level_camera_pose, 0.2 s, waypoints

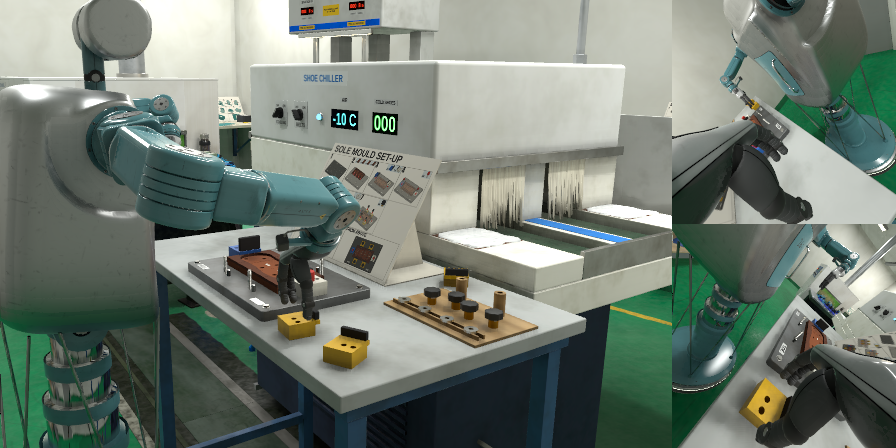R -66 387 1051, 0 100 0, -45 0 89, 68, tips 15 5 124, 21 88 125, 4 88 125. L -432 289 1634, 0 100 0, -40 0 92, 68, tips 15 -5 125, 21 -88 125, 4 -88 125. Base. Camera 442, 0 23 97, 100 -1 0
R484597513500600500455500589068t500500500i500500500m500500500 L392572659500600500460500592068t500500500i500500500m500500500 B500500500

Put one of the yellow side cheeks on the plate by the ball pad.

R483602513500600500455500589068 Lt500501500
